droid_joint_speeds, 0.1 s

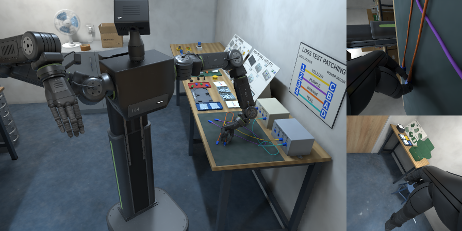R joints 33 123 0 121 -63 70 -152, 360 -349 482, 0 0 -100, 100 0 0, 81, tips 13 -10 103, 18 89 104, 3 90 105, -11 90 102, -24 88 86. L joints 78 91 -137 92 -27 65 -25, 225 387 12, 43 -58 -69, 81 59 0, 2, tips 12 -29 104, 13 -49 104, 5 -37 56, -9 -35 50, -18 -34 45. Torso joints 760. Base. Camera 967 -453 836, -71 48 -52, 57 82 -1

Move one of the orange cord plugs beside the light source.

[0.01, -0.01, -0.02, 0.02, -0.02, -0.01, 0.01, 0.00, 0.000, 0.000, 0.000, 0.000, 0.000, 0.000, 0.000, 0.000, 0.000, 0.000, 0.000, 0.000, 0.000, 0.000, 0.000, -0.19, 0.57, 0.46, 0.29, -0.01, -0.04, 0.38, 1.00, 0.000, 0.000, 0.000, 0.000, 0.000, 0.000, 0.000, -0.010, -0.010, 0.002, -0.008, -0.016, 0.000, 0.000, -0.010, 0.007, 0.000, 0.000, 0.00]
